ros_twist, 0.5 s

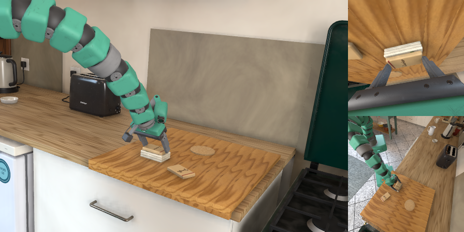R 692 190 982, 41 41 -82, -71 70 0, 83. Camera 438 -931 1387, 26 93 -25, 97 -24 9

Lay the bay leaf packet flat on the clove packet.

twist: {linear: {x: 0.022, y: -0.047, z: 0.059}, angular: {x: 0.00, y: 0.00, z: -0.11}}
gripper: {position: 0.073}
